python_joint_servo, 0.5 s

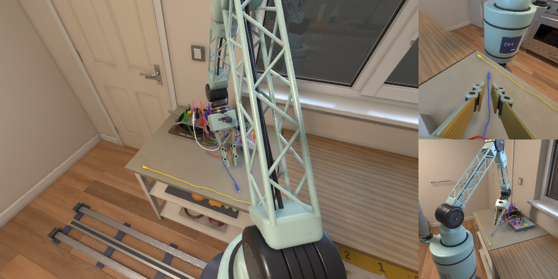R joints 23 45 119 -7 56 2, 432 -204 888, -62 15 -77, 29 95 -5, 20. Torso joints 128. Base. Camera 49 166 1560, 60 -38 -71, -54 -84 0
arm.servo_j([0.393, 0.777, 2.079, -0.123, 0.976, 0.031])
arm.gripper.move(0.020)
torso.move(0.128)
base.move(0.000, 0.000, 0.000)

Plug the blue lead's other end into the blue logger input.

arm.servo_j([0.406, 0.788, 2.100, -0.117, 0.952, -0.049])
